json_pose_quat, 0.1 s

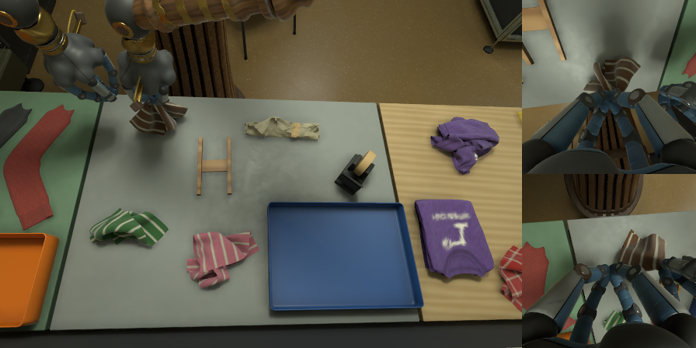R 398 -106 152, -9 15 -98, 75 66 3, 3, tips 0 -10 179, 11 1 181, 1 13 181, -11 2 180. L 406 23 152, -11 -13 -99, 67 -74 2, 1, tips 0 12 179, 8 1 180, -1 -9 181, -13 -1 180. Base. Camera 890 266 800, -37 7 -93, 1 100 7
{"right": {"position": [0.398, -0.106, 0.152], "rotation": [0.071, -0.412, -0.907, -0.050], "gripper": 0.003, "thumb": [0.000, -0.010, 0.179], "index": [0.011, 0.001, 0.181], "middle": [0.001, 0.013, 0.181], "ring": [-0.011, 0.002, 0.180]}, "left": {"position": [0.406, 0.023, 0.152], "rotation": [0.042, 0.930, 0.357, -0.075], "gripper": 0.001, "thumb": [0.000, 0.012, 0.179], "index": [0.008, 0.001, 0.180], "middle": [-0.001, -0.009, 0.181], "ring": [-0.013, -0.001, 0.180]}, "base": [0.000, 0.000, 0.000]}

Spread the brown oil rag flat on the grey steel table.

{"right": {"position": [0.399, -0.106, 0.152], "rotation": [0.073, -0.410, -0.908, -0.054], "gripper": 0.000, "thumb": [0.000, -0.007, 0.177], "index": [0.005, 0.001, 0.177], "middle": [0.001, 0.006, 0.176], "ring": [-0.006, 0.002, 0.177]}, "left": {"position": [0.406, 0.023, 0.153], "gripper": 0.000, "thumb": [0.000, -0.013, 0.162], "index": [-0.029, 0.000, 0.151], "middle": [0.000, 0.029, 0.151], "ring": [0.025, 0.000, 0.152]}}
